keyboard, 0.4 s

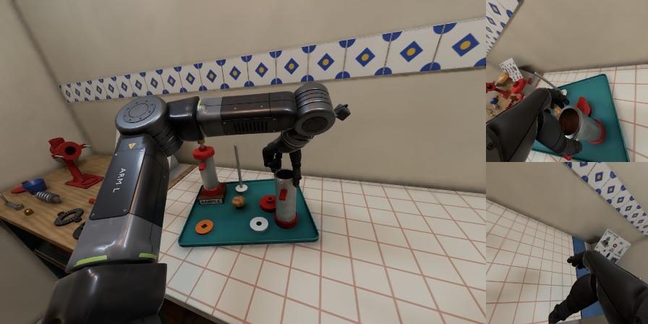R 481 162 62, 0 100 0, 72 0 69, 96, tips 15 -12 123, 21 106 124, 4 106 125, -13 107 122, -28 104 102. L 89 273 430, 1 100 0, 41 0 -91, 77, tips 14 -1 124, 24 -92 125, 6 -93 125, -10 -40 66, -21 -39 60. Head 47 21. Camera 1302, -5 46 89, 99 11 0

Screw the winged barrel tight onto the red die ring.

L> r1 s1 q36
